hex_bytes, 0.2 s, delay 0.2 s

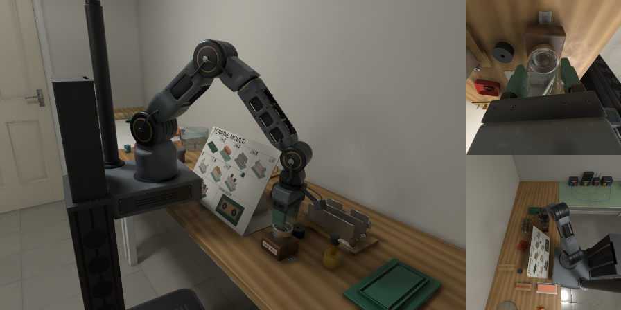R 156 429 745, -8 99 7, -66 0 -75, 57. Base. Camera 1364, 1 31 95, 100 -2 0

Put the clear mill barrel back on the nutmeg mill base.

7CE8098117FE827801803800800800
